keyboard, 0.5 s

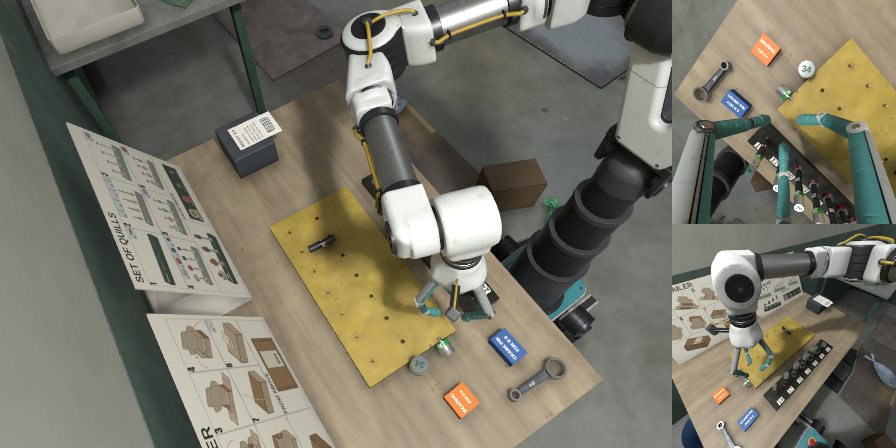R 178 809 285, 11 99 -5, -72 11 68, 43, tips 0 -28 199, 24 14 199, -24 14 199. Base. Camera 946, -3 87 50, 100 4 0

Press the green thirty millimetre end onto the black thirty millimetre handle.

> d9 f65 s34 i7 e7 j7
